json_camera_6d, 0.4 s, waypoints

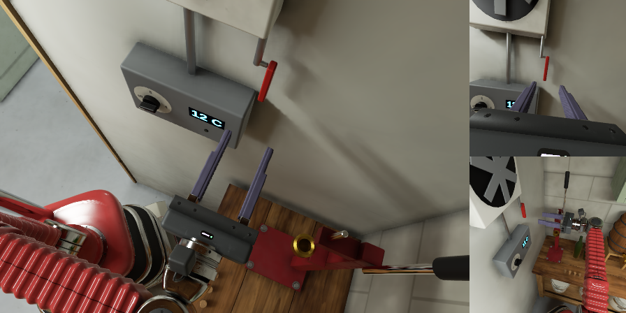R 18 -14 493, 39 -85 36, 92 40 -5, 60. Camera 1961, 10 -36 -93
{"arm": {"position": [0.018, -0.014, 0.493], "rotation": [0.103, -0.352, -0.930, 0.917, 0.397, -0.048], "gripper": 0.060}}

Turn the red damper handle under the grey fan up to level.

{"arm": {"position": [0.047, -0.105, 0.534], "rotation": [0.109, -0.359, -0.927, 0.925, 0.379, -0.038], "gripper": 0.026}}
